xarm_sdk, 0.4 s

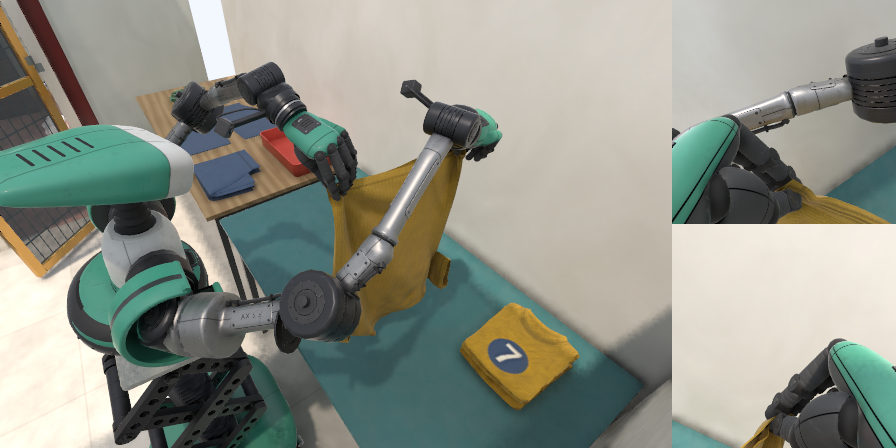R 658 -268 1344, 30 38 -88, 94 2 33, 0, tips 13 42 124, 21 48 125, 5 52 127, -12 47 122, -28 49 109. L 360 -263 1356, 26 -35 -90, -4 93 -37, 0, tips 15 -41 125, 22 -50 126, 6 -49 127, -12 -47 122, -28 -49 109. Base. Camera 96 -682 1717, 40 64 -66, 84 -54 -2
right.set_servo_cartesian([657.8, -268.2, 1344.2, 159.2, -20.5, 99.1])
right.set_gripper_position(0)
right.move_thumb(13.1, 42.0, 124.1)
right.move_index(21.1, 48.0, 124.9)
right.move_middle(5.2, 51.7, 126.6)
right.move_ring(-12.4, 47.5, 122.0)
right.move_little(-27.6, 48.8, 109.5)
left.set_servo_cartesian([359.9, -263.5, 1356.2, -157.8, 13.0, -172.2])
left.set_gripper_position(0)
left.move_thumb(15.1, -40.5, 125.1)
left.move_index(21.8, -50.5, 125.7)
left.move_middle(5.9, -49.3, 127.0)
left.move_ring(-12.3, -47.3, 122.1)
left.move_little(-27.7, -49.2, 109.4)
base.move(0.0, 0.0, 0.0)

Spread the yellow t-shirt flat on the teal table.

right.set_servo_cartesian([658.6, -272.7, 1340.1, 159.2, -20.6, 99.0])
right.move_thumb(20.3, 78.1, 104.1)
right.move_index(18.6, 27.6, 114.7)
right.move_middle(5.0, 38.3, 119.5)
right.move_ring(-12.4, 48.3, 122.0)
right.move_little(-27.7, 49.2, 109.4)
left.set_servo_cartesian([360.5, -267.8, 1352.7, -157.9, 12.9, -172.3])
left.move_thumb(20.3, -78.9, 104.0)
left.move_index(18.5, -29.1, 115.1)
left.move_middle(4.8, -36.0, 119.6)
left.move_ring(-12.3, -47.2, 122.1)
left.move_little(-27.7, -49.9, 109.4)
base.move(0.0, 0.3, 0.0)
